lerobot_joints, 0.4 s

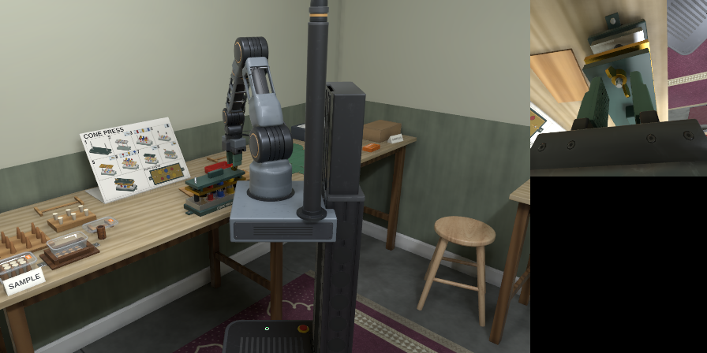R joints 67 25 121 0 34 73, 207 -356 155, 0 0 -100, -63 77 0, 29. Torso joints 547. Base. Camera 59 1339 733, 1 -93 -35, -100 -1 -1
{"j1.pos": 67.5, "j2.pos": 25.5, "j3.pos": 120.6, "j4.pos": -0.2, "j5.pos": 33.8, "j6.pos": 73.4, "grip.pos": 30, "t1.pos": 547.4, "forward.pos": 0.0, "left.pos": 0.0, "turn_left.pos": 0.0}

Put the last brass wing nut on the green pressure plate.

{"j1.pos": 70.9, "j2.pos": 31.2, "j3.pos": 107.4, "j4.pos": -0.1, "j5.pos": 41.2, "j6.pos": 50.5, "grip.pos": 30, "t1.pos": 547.3, "forward.pos": 0.0, "left.pos": 0.0, "turn_left.pos": 0.0}
